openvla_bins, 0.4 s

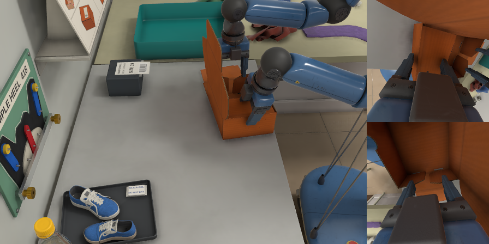R 154 -157 1306, 4 75 66, -99 13 -10, 70. L 188 -35 1168, -16 49 86, -16 -87 46, 70. Base. Camera 826, -3 -76 -65

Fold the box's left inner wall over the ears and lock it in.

128 128 128 128 128 128 193 123 144 139 71 124 131 160 128 128 128
